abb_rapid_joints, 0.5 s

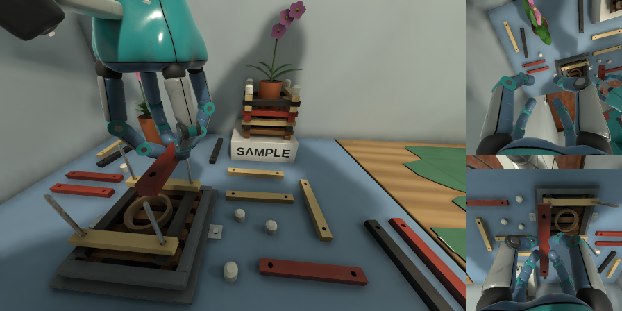R joints 112 35 -97 118 104 -64 84, 326 -43 160, 1 0 -100, 97 25 1, 20, tips 0 -17 122, 17 0 121, 0 17 122, -17 0 121. L joints 111 27 -81 55 -70 98 -39, 537 62 328, 0 0 -100, 0 -100 0, 43, tips 0 28 123, 28 0 123, 0 -28 123, -28 0 123. Torso joints 433. Base. Head -25 33. Camera 158 -37 245, 76 -35 -54, -42 -91 0
T_ROB_R: MoveAbsJ [112.0,35.1,-96.7,117.9,103.7,-63.8,84.5], vmax, fine, tool0;
T_ROB_R: g_MoveTo 20.5;
T_ROB_R: Set_thumb [0.0,-16.8,121.6];
T_ROB_R: Set_index [17.1,0.0,121.2];
T_ROB_R: Set_middle [0.0,17.1,121.7];
T_ROB_R: Set_ring [-16.8,0.0,121.4];
T_ROB_L: MoveAbsJ [111.5,27.5,-80.6,54.8,-69.5,98.4,-38.5], vmax, fine, tool0;
T_ROB_L: g_MoveTo 43.4;
T_ROB_L: Set_thumb [0.0,28.5,123.3];
T_ROB_L: Set_index [28.3,0.0,122.7];
T_ROB_L: Set_middle [0.0,-28.3,122.7];
T_ROB_L: Set_ring [-28.3,0.0,122.7];
Set_torso [432.6];
Set_base [0.0,0.0,0.0];
Set_head [-25.0,32.9];

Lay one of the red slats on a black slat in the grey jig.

T_ROB_R: MoveAbsJ [111.9,33.5,-96.3,116.5,103.8,-64.0,84.7], vmax, fine, tool0;
T_ROB_R: g_MoveTo 5.6;
T_ROB_R: Set_thumb [0.0,-4.3,115.1];
T_ROB_R: Set_index [0.1,0.0,112.3];
T_ROB_R: Set_middle [0.0,-1.9,111.6];
T_ROB_R: Set_ring [2.2,0.0,109.9];
T_ROB_L: g_MoveTo 43.8;
T_ROB_L: Set_thumb [0.0,28.6,122.6];
T_ROB_L: Set_index [28.7,0.0,122.8];
T_ROB_L: Set_middle [0.0,-28.7,122.8];
T_ROB_L: Set_ring [-28.7,0.0,122.8];
Set_head [-24.9,32.9];
